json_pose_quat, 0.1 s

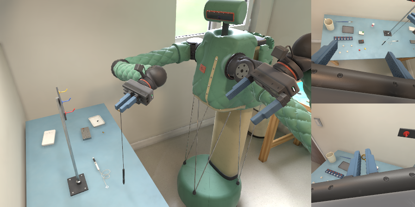R 813 345 1269, 88 42 -22, 46 -88 16, 12. L 579 654 1369, 74 -19 -65, -23 -97 3, 110. Camera 1007 1002 1668, -39 -78 -50, -89 45 -1
{"right": {"position": [0.813, 0.345, 1.269], "rotation": [0.086, -0.747, -0.234, -0.617], "gripper": 0.012}, "left": {"position": [0.579, 0.654, 1.369], "rotation": [0.062, 0.902, -0.098, 0.416], "gripper": 0.110}}

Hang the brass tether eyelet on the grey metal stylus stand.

{"right": {"position": [0.828, 0.327, 1.281], "rotation": [0.068, -0.752, -0.176, -0.632], "gripper": 0.010}, "left": {"position": [0.579, 0.655, 1.370]}}
